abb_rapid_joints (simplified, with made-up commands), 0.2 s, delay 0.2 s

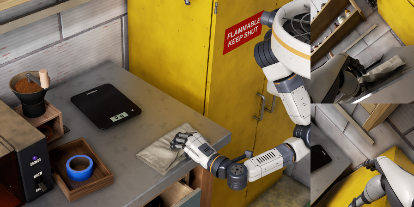R joints 123 2 -86 75 -95 93 -108, 462 80 357, 0 0 -100, 100 0 0, 96, tips 15 -12 123, 21 106 124, 4 106 125, -13 107 122, -28 104 102. L joints -38 -1 60 103 125 -69 -98, 234 367 26, 78 -14 -61, -60 11 -79, 19, tips 15 -30 124, 21 -64 125, 4 -64 125, -13 -64 121, -28 -66 109. Torso joints 633. Camera -358 1417 1081, 44 -67 -59, -83 -56 1
T_ROB_R: MoveAbsJ [123.3,2.4,-86.0,74.8,-94.5,92.8,-107.8], v10, fine, tool0;
T_ROB_R: g_MoveTo 96.0;
T_ROB_R: Set_thumb [14.9,-12.0,123.1];
T_ROB_R: Set_index [21.1,105.6,124.2];
T_ROB_R: Set_middle [3.9,106.3,125.3];
T_ROB_R: Set_ring [-12.6,106.7,121.6];
T_ROB_R: Set_little [-28.2,104.3,102.2];
T_ROB_L: MoveAbsJ [-38.3,-1.2,60.1,102.9,124.6,-69.5,-98.2], v10, fine, tool0;
T_ROB_L: g_MoveTo 18.6;
T_ROB_L: Set_thumb [15.1,-30.3,124.0];
T_ROB_L: Set_index [21.1,-63.7,125.2];
T_ROB_L: Set_middle [4.2,-64.1,125.0];
T_ROB_L: Set_ring [-12.8,-63.6,121.4];
T_ROB_L: Set_little [-27.7,-65.5,109.5];
Set_torso [633.1];

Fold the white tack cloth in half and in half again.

T_ROB_L: MoveAbsJ [-39.5,-1.5,61.6,102.7,125.9,-71.2,-98.4], v30, fine, tool0;
T_ROB_L: g_MoveTo 18.1;
T_ROB_L: Set_thumb [15.1,-30.4,124.0];
T_ROB_L: Set_index [21.0,-62.9,125.2];
T_ROB_L: Set_middle [4.1,-64.0,125.5];
T_ROB_L: Set_ring [-12.5,-64.3,121.8];
T_ROB_L: Set_little [-27.3,-64.8,109.4];
